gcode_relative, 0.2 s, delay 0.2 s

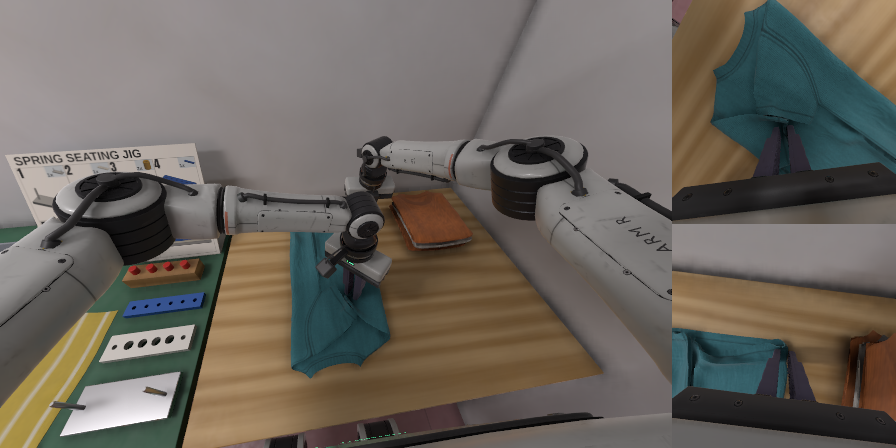R 660 -153 776, 17 5 -98, 1 -100 -5, 15. L 409 -83 776, 0 0 -100, 68 73 0, 13. Base. Head -7 46. Camera 150 -10 1287, 69 -8 -72, -12 -99 0

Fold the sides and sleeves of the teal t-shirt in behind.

T1 G91 G1 X-0.3 Y2.7 Z0.2 A0.0 B0.0 C0.0 S4.5
T2 G91 G1 X-1.5 Y-1.7 Z0.0 A-0.1 B-0.1 C0.0 S4.1
